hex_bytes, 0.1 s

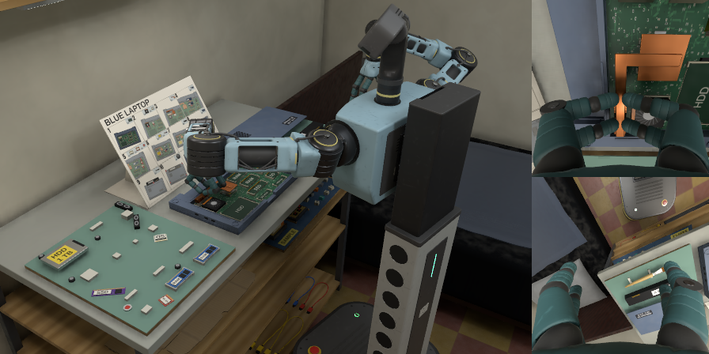R 352 697 1618, 0 100 0, -84 0 -54, 112, tips 19 -66 131, 19 66 131, -19 66 131, -19 -66 131. L -186 891 1323, 0 100 0, 86 0 -52, 2, tips 19 9 108, 19 -9 108, -19 -9 108, -19 9 108. Base. Camera 1740, 0 53 85, 100 0 0

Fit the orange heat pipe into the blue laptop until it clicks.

80080080080080080000080080080080080080080080080080080080080380681C800800800FFF800800800800800800800800800800800800800800800
